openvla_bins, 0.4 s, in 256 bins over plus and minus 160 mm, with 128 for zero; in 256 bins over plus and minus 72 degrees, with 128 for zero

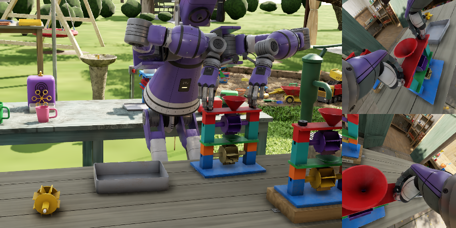R 139 -31 1768, -3 97 25, -32 23 -92, 21, tips 16 29 124, 23 66 125, 6 65 125, -10 40 64. L 308 -40 1827, -4 97 25, 32 -23 92, 20, tips 15 -29 124, 24 -65 124, 6 -65 125, -10 -40 63. Base. Camera 665, 4 -97 -25

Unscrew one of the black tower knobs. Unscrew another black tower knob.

128 128 128 130 74 114 14 128 129 127 128 127 128 128 127 127 128 128 126 128 128 128 130 73 114 14 128 126 128 128 129 128 128 129 127 128 128 125 128 128 128
